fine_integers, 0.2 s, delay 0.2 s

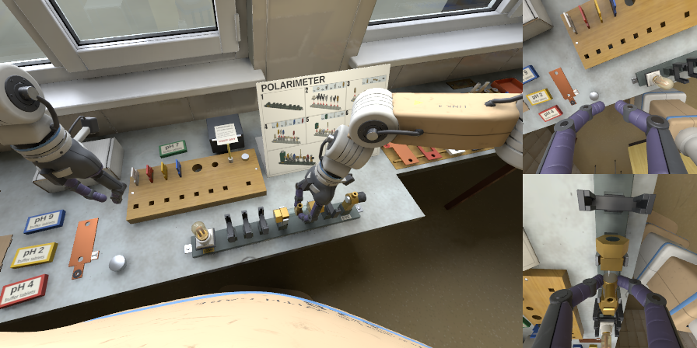R 353 -72 101, -10 25 -96, -95 -32 2, 15, tips 0 -15 145, 0 16 146. L 274 330 248, -2 0 -100, 0 -100 0, 14, tips 0 16 146, 0 -15 147. Base. Head 5 56. Camera 88 8 645, 56 5 -83, 9 -100 0
35266,-7238,10071,-24206,17335,3444,1496,0,-1546,14536,0,1610,14620,27418,32988,24755,31399,-15,-254,1411,0,1568,14620,0,-1503,14653,0,0,0,861,9718

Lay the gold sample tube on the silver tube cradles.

35278,-7151,10146,-24206,17335,3438,2007,0,-1906,14567,0,1963,14641,29705,33296,23474,31369,613,-288,1457,0,1586,14625,0,-1536,14664,-1,-3,0,855,9718
